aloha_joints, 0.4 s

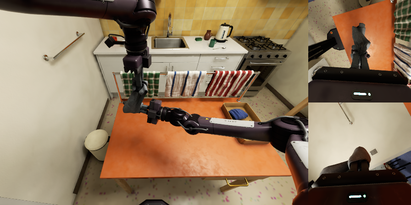R joints 69 38 -105 95 21 16 -172, 535 90 1161, 31 95 0, -45 15 -88, 7. L joints 142 6 -131 82 -65 55 51, 523 55 1320, 0 0 -100, 95 -31 0, 6. Torso joints 894. Base. Head 0 46. Camera 138 -1 1606, 69 0 -72, 0 -100 0
[2.480, 0.099, -2.283, 1.433, -1.142, 0.964, 0.897, 0.05, 1.199, 0.656, -1.833, 1.664, 0.373, 0.275, -3.006, 0.07, 0.894, 0.000, 0.000, 0.000, 0.000, 0.800]

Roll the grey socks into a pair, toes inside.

[2.453, 0.068, -2.301, 1.382, -1.130, 0.972, 0.883, 0.00, 1.472, 0.541, -2.234, 1.642, 0.685, 0.176, -3.019, 0.10, 0.893, 0.000, 0.000, 0.000, 0.000, 0.800]
